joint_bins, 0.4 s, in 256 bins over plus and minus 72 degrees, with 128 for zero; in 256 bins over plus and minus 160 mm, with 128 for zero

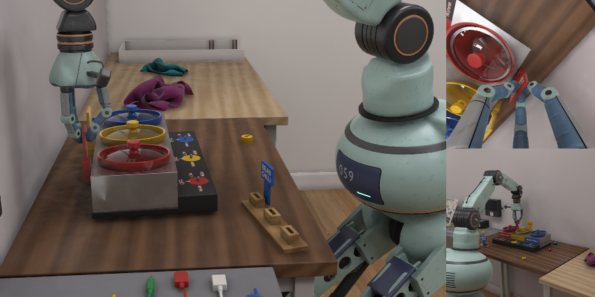R joints 6 39 66 3 64 8, 598 -63 140, 0 2 -100, 96 -27 0, 0, tips 0 -11 146, 5 4 146, -5 4 146. Torso joints 152. Base. Camera 833 955 456, -43 -85 -32, -89 45 0

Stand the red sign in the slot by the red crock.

128 127 128 128 128 128 0 128 112 138 147 140 144 110 139 144 128 128 128 128
